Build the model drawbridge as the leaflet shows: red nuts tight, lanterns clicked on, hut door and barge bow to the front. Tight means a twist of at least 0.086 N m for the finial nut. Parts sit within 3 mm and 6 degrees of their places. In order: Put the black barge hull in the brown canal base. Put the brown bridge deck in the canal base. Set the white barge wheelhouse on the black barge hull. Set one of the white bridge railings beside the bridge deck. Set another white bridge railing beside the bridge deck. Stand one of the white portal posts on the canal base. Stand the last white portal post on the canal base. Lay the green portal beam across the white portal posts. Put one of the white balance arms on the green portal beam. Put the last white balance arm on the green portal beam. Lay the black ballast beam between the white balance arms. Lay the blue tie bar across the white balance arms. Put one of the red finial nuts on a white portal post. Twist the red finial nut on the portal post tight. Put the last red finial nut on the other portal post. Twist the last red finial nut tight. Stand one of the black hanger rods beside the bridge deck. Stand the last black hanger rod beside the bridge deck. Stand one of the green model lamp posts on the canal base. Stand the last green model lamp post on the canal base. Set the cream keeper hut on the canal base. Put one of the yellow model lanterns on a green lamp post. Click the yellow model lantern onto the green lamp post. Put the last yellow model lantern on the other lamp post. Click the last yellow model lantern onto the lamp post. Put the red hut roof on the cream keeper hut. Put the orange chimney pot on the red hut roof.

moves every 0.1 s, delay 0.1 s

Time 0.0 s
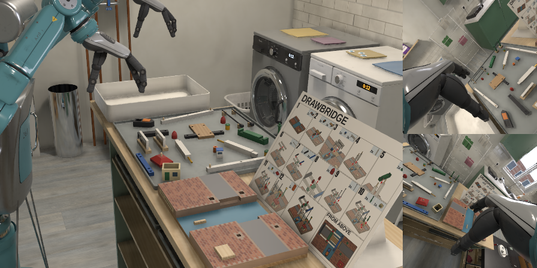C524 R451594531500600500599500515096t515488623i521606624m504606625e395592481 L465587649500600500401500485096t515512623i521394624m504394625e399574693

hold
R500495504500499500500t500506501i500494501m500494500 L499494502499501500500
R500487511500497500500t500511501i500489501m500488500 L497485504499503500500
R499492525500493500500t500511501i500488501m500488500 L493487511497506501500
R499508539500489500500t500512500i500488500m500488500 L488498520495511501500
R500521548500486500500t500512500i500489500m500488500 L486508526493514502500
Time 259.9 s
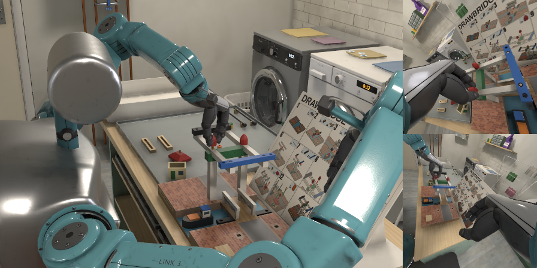C524 R554599427466593515541500591032t515523624i521570625m504570625e520599361 L509623521499600501437500422011t515468624i521443625m505441625e450571559

L500504500
hold
hold
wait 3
L500501500500515501500
L499501500500531501500e482511521
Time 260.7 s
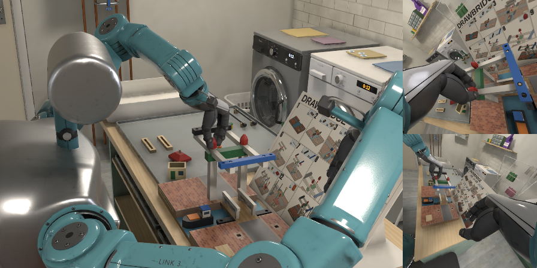C524 R554599427466593515541500591032t515523624i521570625m504570625e520599361 L510624521499600501437500422011t515468624i521443625m505441625e450571560

L499502500500542500500t501485495i500509497m500504498
L498502499500548500500
L498502499499551500500e475531530
L499501500499552500500
L499501501500552500500
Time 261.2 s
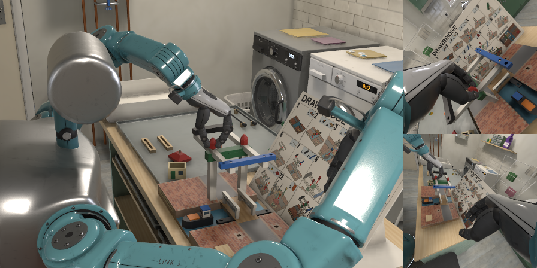C524 R554599427466593516541500591032t515523624i521570625m504570625e520599361 L509625520499600502401499488011t515467624i521443625m505441625e439582574

L499502501500552500500
L499502501499551500500
L499501501499551500500e512517502
L499502501500552500500
L499502501500552500500
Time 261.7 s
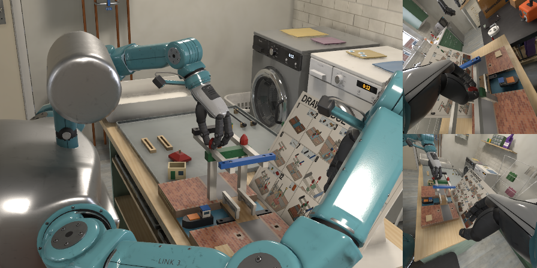C524 R554599427466593515541500591032t515523624i521570625m504570625e520599361 L508624521501600502433499574011t515467624i521442625m505441625e438596580

L499501501500552501500
L500502502500552501500e539506482
L500502501500552501500
L500501501500551500500
L500501501500546500500e532499475
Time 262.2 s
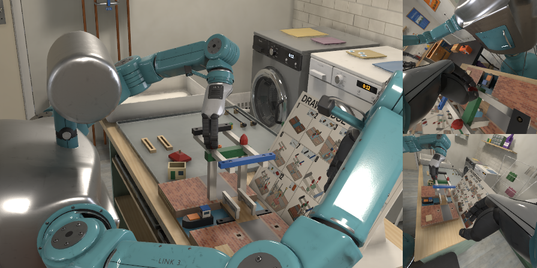C524 R554599427466593515541500591032t515523624i521570625m504570625e520599361 L508625521502600501522499597011t515467624i521443625m505441625e457600572

L500502501500539501500
L500502501501536501500e517480477
L501502500501536500500
L501502500501535500500e501446467
L501502501500536500500e499441458
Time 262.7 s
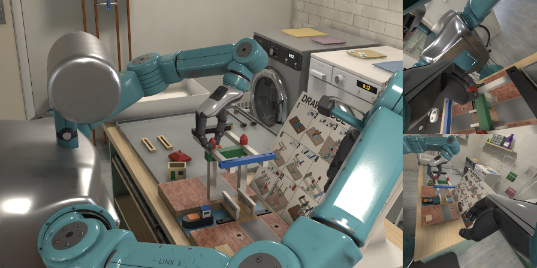C524 R554599427466593515541500591032t515523624i521570625m504570625e520599361 L508625522502600499583499556011t515467624i521443625m505441625e468593559

L501501502500540500500e498447450
L501501502500539500500t501490497i499507498m500503499e499462454
L501501502501524500500t500497499i500502499m500501499
L500500501501509500500t500501500i500499500m500499500e499493490
Lt500501500i500499500m500498500
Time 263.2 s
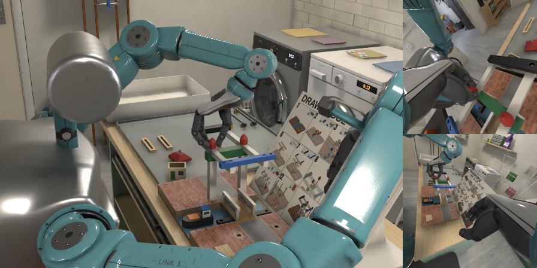C524 R554599426466593516541500591032t515523624i521570625m504570625e520599361 L508625522500600498600500497012t515468624i521442625m504440625e468571539

Lt500502500i500498500m500498500
Lt500502500i500497500m500497500
Lt500503500i500496500m500497500
hold
Lt500501500i500496500m500498500
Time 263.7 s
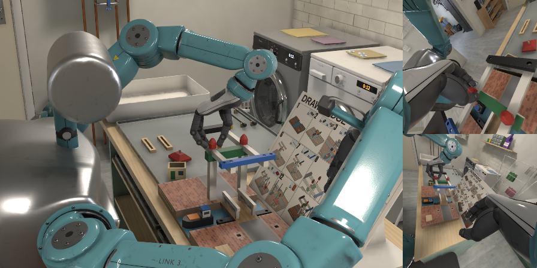C524 R554599427466593515541500591032t515523624i521570625m504570625e520599361 L508625522500600499600500495019t515471624i521439625m504437624e467570538

L501500500500494500500
L502500499501480500500m500499501e501508511
L502500498501466500500e500515523
L501500499500455500500e494519535
L500500500500450500500e485521543
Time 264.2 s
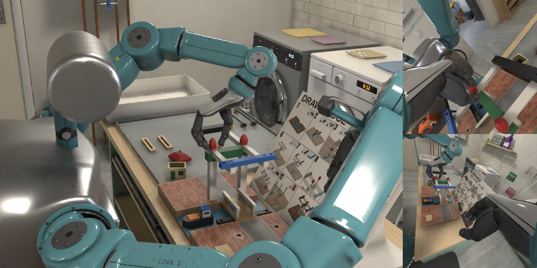C524 R554599426466593516541500591032t515523624i521570625m504570625e520599360 L509625522501600500597499523023t515473624i521435625m504435625e468573543

L499500501500448500500e478522546
L499500500499447500500e472523546
L499500500499447500500e467523543
L499499500499447500500e463519537
L499499500499447500500
